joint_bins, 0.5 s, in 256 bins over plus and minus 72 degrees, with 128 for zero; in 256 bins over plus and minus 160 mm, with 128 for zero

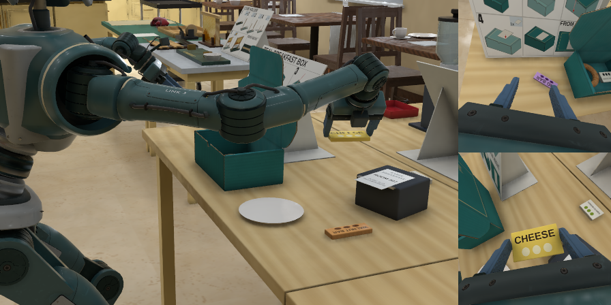R joints 82 55 -68 59 -67 79 -59, 603 -363 163, 31 56 -76, 87 -48 0, 89. L joints 68 74 -65 128 -113 54 30, 479 224 156, 65 -36 -68, -48 -88 0, 58. Torso joints 277. Base. Camera -343 -1361 543, 51 81 -31, 85 -53 0

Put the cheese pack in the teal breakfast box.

128 128 128 127 128 128 128 197 128 128 128 128 128 128 128 134 128 91 150 108
